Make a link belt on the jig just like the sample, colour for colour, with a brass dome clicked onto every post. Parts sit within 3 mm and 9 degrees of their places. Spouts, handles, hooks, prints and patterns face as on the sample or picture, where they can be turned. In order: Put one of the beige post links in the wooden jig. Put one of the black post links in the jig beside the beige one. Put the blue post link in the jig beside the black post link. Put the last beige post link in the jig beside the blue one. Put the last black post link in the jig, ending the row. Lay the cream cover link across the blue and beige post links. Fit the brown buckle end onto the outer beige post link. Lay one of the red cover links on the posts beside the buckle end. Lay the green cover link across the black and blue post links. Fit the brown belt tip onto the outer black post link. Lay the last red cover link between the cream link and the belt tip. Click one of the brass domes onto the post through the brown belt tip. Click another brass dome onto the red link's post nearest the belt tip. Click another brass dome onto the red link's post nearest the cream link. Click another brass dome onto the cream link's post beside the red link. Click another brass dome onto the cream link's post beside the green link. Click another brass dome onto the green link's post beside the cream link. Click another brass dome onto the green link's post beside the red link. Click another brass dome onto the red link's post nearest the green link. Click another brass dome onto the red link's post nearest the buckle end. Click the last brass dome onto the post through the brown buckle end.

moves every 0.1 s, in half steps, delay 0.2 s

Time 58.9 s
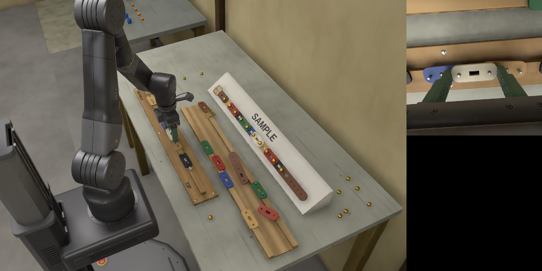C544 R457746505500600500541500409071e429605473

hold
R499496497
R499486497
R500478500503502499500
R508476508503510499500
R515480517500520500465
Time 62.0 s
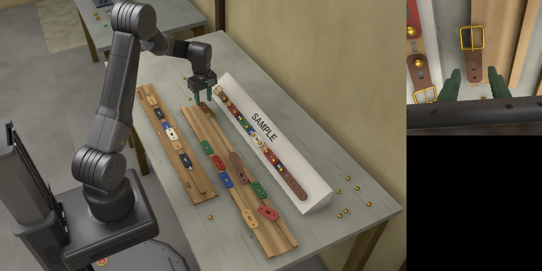C544 R488743547500600500414500450043e445622493

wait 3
R499512497500504500500
R500526496500506500500
R502534496
R501530498500502500500
R499516497
hold
R499498497
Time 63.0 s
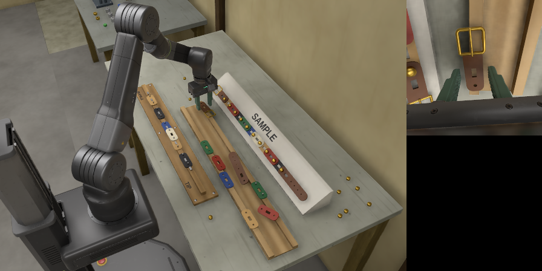C544 R488750547500600500412500452043e446625496

R499498497500500500460
R499498497500500500460
R499498497501500498460
R501498498501500498460
R498498499500500500490
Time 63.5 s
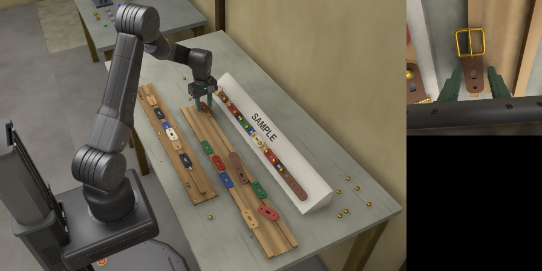C544 R488750546500600500412500452031e447626496

R498498499500500500490
R499496497502500501490
R499488497
R498478499500496500500
R488476502500486500500
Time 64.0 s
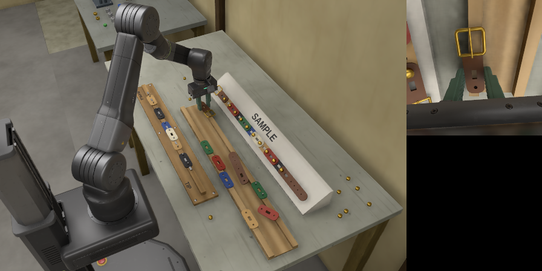C544 R488750546500600500412500452029e446625496

R481480505500474500500
R475486507500466500500
R473490508500462500500
R473494508500462500500
R473496508500462500500
